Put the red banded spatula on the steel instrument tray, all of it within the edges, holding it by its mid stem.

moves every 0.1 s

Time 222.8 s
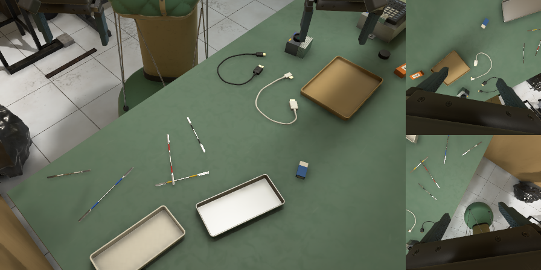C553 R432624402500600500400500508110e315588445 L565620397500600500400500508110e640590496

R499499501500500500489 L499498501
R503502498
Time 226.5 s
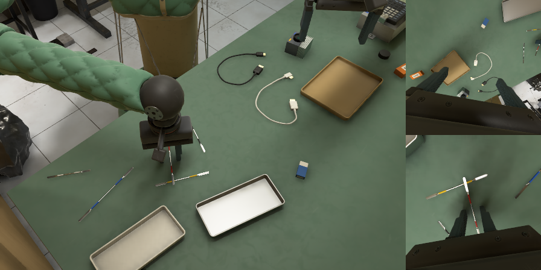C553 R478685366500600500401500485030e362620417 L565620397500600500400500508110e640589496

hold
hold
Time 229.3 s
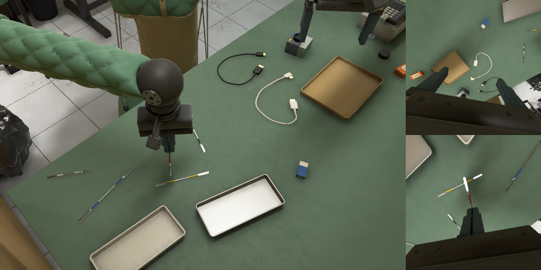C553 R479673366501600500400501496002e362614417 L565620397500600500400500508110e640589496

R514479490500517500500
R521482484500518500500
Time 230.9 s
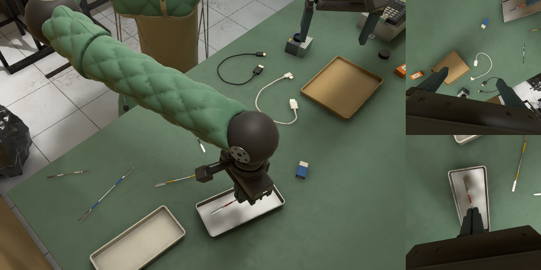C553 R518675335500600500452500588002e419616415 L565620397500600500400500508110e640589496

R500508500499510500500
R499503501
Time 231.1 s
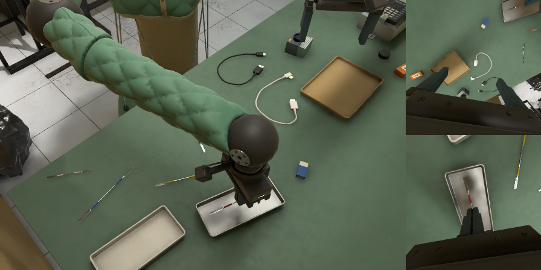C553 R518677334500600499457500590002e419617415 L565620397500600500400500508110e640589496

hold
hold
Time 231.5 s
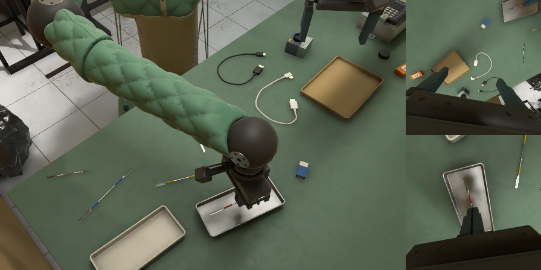C553 R519678334500600500458500591002e419618415 L565620397500600500400500508110e640589496

R498513499500501500500
R498510500
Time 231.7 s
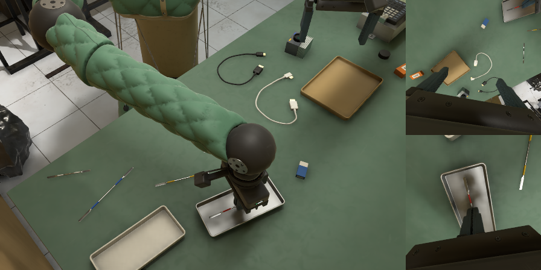C553 R518681334500600500458500591002e419619415 L565620397500600500400500508110e640589496

R499506501
R499502501
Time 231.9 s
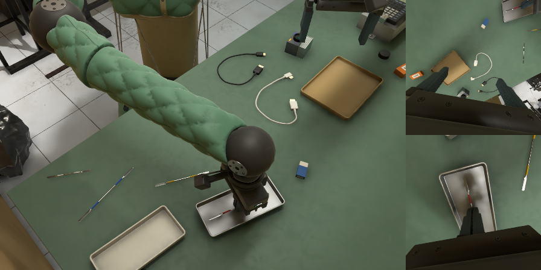C553 R518683334500600500459500591002e419620415 L565620397500600500400500508110e640589496

R499500502
hold
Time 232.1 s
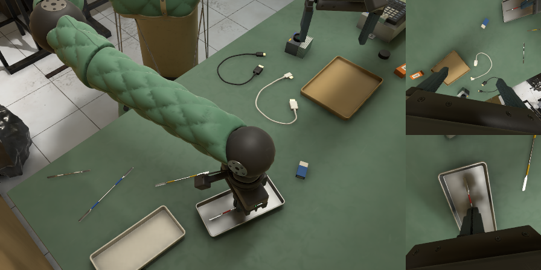C553 R518684334500600500459500591002e419621415 L565620397500600500400500508110e640589496

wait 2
R499498501500500500516
hold
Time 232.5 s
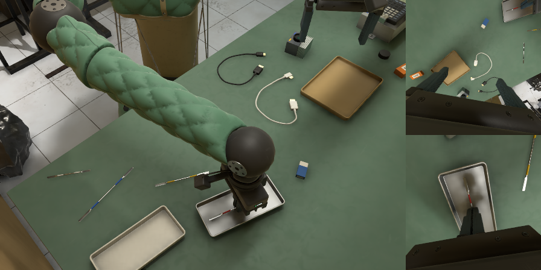C553 R518684334500600500459500591002e419621415 L565620397500600500400500508110e640589496

hold
hold
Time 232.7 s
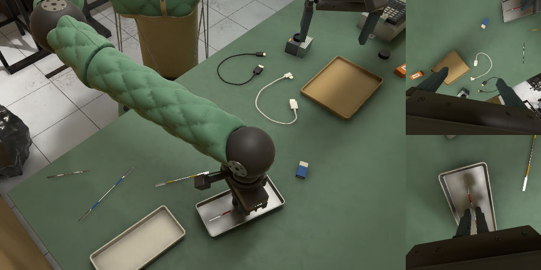C553 R518684334500600500459500591018e420621415 L565620397500600500400500508110e640589496

hold
hold
R499495502
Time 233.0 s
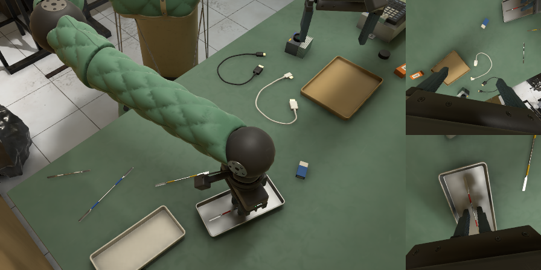C553 R518684334500600500459500591018e419621415 L565620397500600500400500508110e640589496

R499488502
R499476501500500500540
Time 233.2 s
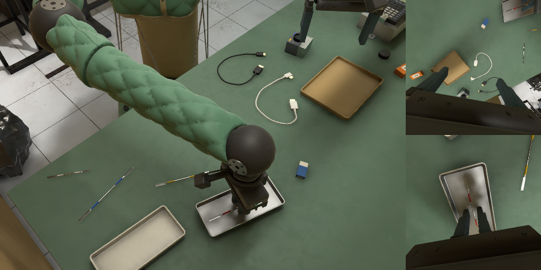C553 R518682334500600500459500591018e419620415 L565620397500600500400500508110e640589496

R499462501500500500540
R499456502500500500540
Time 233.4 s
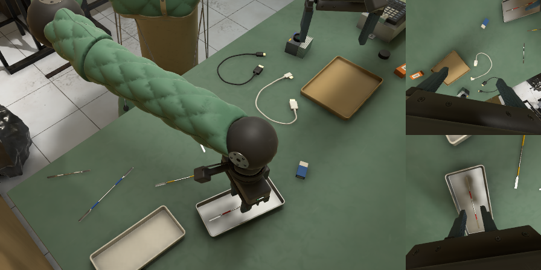C553 R518674334500600500459500591043e419616415 L565620397500600500400500508110e640589496

R499457502500500500540
R499462501500500500540
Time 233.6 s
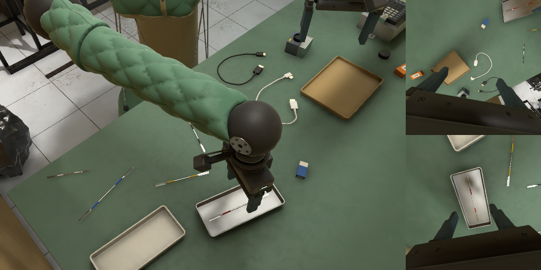C553 R518667334500600500459500591072e420611415 L565620397500600500400500508110e640589496

R499474501500500500527
R499485501
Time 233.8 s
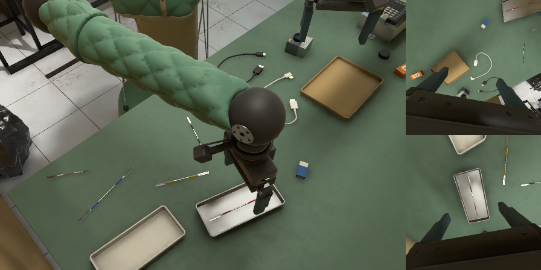C553 R518659334500600500458500591110e420608416 L565620397500600500400500508110e640589496

R499493501
hold
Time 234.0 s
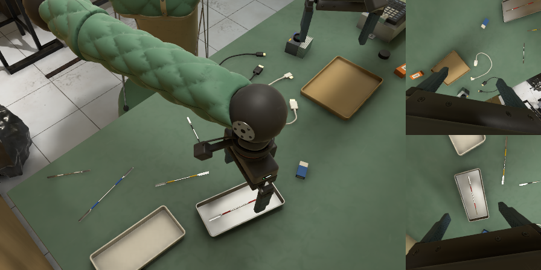C553 R518658334500600500459500591110e421607416 L565620397500600500400500508110e640589496

hold
hold
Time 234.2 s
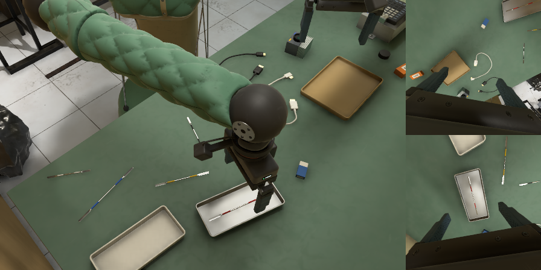C553 R518658334500600500459500591110e421607416 L565620397500600500400500508110e640589496

hold
hold
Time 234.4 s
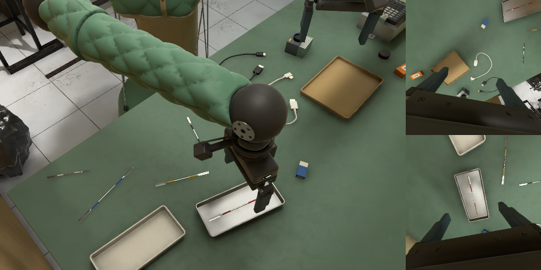C553 R518658334500600500459500591110e421607416 L565620397500600500400500508110e640589496

hold
hold
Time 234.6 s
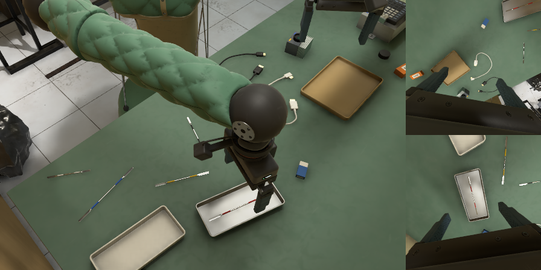C553 R518658334500600500459500591110e421607416 L565620397500600500400500508110e640589496

hold
hold
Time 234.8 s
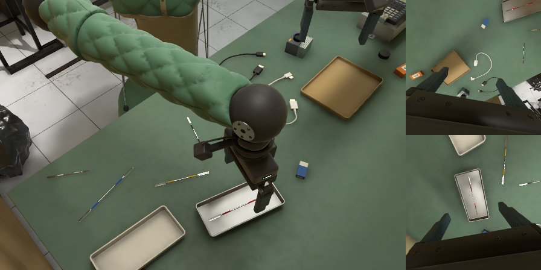C553 R518658334500600500459500591110e421607416 L565620397500600500400500508110e640589496

done
